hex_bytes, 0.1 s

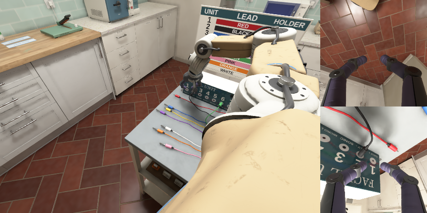R 160 497 667, 1 89 45, -100 0 2, 25, tips 0 -21 146, 0 21 147. L -421 403 -148, -9 100 0, -8 0 -100, 25, tips 0 21 146, 0 -20 147. Base. Head -55 44. Camera 591, 0 70 72, 100 0 0

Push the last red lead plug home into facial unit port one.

7F585380C7A580272FCD2800800800800800800800800800800800800CD1800800800800800800800800800800800
